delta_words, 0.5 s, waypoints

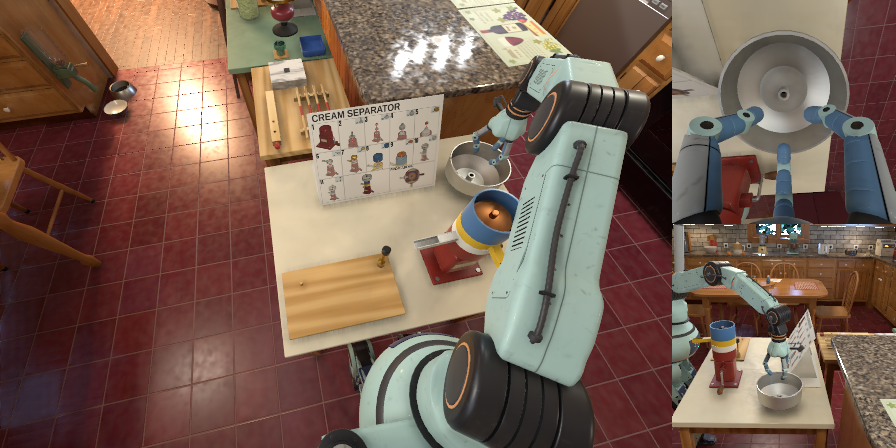R 481 638 602, 1 100 2, 92 0 -40, 53, tips 0 -35 146, 30 17 146, -30 17 146. Base. Camera 795, 0 88 47, 100 0 0

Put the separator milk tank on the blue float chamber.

R right 2 down 32 away 3 tipaway 1t500500500i500500500m500500500
